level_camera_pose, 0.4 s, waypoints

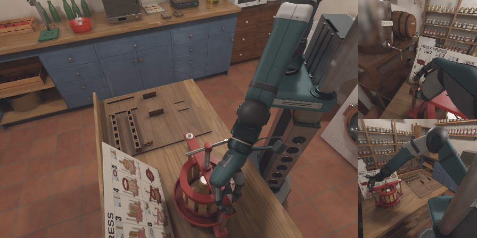R 109 516 195, 20 83 -53, -93 -1 -37, 9, tips 1 31 122, 18 66 125, 7 44 64. Base. Camera 774, -3 71 70, 100 5 0
R527629299520583447407499463009t500500500i500500500m500500500 B500500500

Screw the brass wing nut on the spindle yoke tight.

R526630300519586453408499460007t509498502i498500500m500501505
